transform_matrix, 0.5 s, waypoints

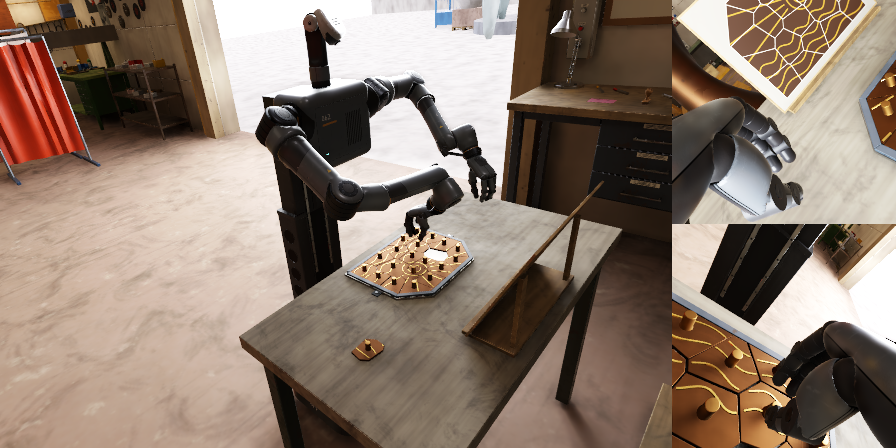R 326 108 68, -8 2 -100, -99 15 8, 20, tips 17 29 123, 25 66 124, 6 65 124, -13 40 66. L 423 344 143, 7 -4 -100, -93 35 -8, 21, tips 16 -28 123, 25 -65 124, 6 -65 125, -13 -40 66. Base. Camera 1073 -907 802, -66 58 -47, 70 71 -10
right matrix: -0.147 -0.986 -0.081 0.326 -0.989 0.146 0.018 0.108 -0.006 0.083 -0.997 0.068; gripper: 0.020; thumb: 0.017 0.029 0.123; index: 0.025 0.066 0.124; middle: 0.006 0.065 0.124; ring: -0.013 0.040 0.066
left matrix: -0.349 -0.935 0.067 0.423 -0.937 0.347 -0.040 0.344 0.014 -0.077 -0.997 0.143; gripper: 0.021; thumb: 0.016 -0.028 0.123; index: 0.025 -0.065 0.124; middle: 0.006 -0.065 0.125; ring: -0.013 -0.040 0.066
base: 0.000 0.000 0.000

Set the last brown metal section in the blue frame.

right matrix: -0.195 -0.978 -0.081 0.391 -0.981 0.193 0.023 -0.058 -0.007 0.084 -0.996 0.072; index: 0.026 0.065 0.124; ring: -0.013 0.040 0.067
left matrix: -0.349 -0.935 0.067 0.423 -0.937 0.347 -0.039 0.344 0.013 -0.076 -0.997 0.143; index: 0.026 -0.064 0.124; middle: 0.006 -0.065 0.124
